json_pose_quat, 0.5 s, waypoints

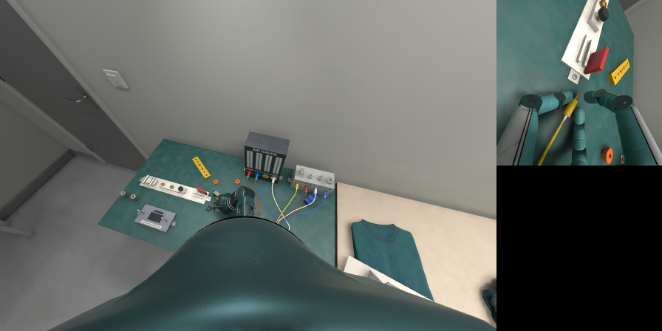R 457 137 820, 57 52 -64, 82 -42 38, 22, tips 0 -21 150, 15 9 150, -17 10 150. Base. Camera 101 -5 1651, 55 -4 -83, -7 -100 0
{"arm": {"position": [0.457, 0.137, 0.820], "rotation": [0.047, -0.731, -0.534, -0.421], "gripper": 0.022, "thumb": [0.000, -0.021, 0.150], "index": [0.015, 0.009, 0.150], "middle": [-0.017, 0.010, 0.150]}, "base": [0.000, 0.000, 0.000]}

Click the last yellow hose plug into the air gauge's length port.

{"arm": {"position": [0.443, 0.124, 0.846], "rotation": [0.032, -0.770, -0.563, -0.299], "gripper": 0.035, "thumb": [0.000, -0.026, 0.153], "index": [0.022, 0.013, 0.153], "middle": [-0.023, 0.013, 0.152]}, "base": [0.000, 0.000, 0.001]}
